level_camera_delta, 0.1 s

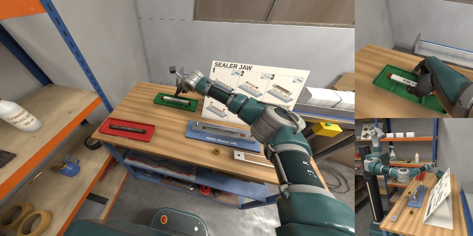R -7 435 583, -48 87 15, 28 -1 96, 25, tips 15 19 124, 15 74 125, 7 44 74, -10 40 66, -21 39 59. Base. Camera 519, 0 75 66, 100 0 0

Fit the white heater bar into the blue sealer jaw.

R500504500500500500499t500502500i500498500m500500500r500500500l500500500 B500500500
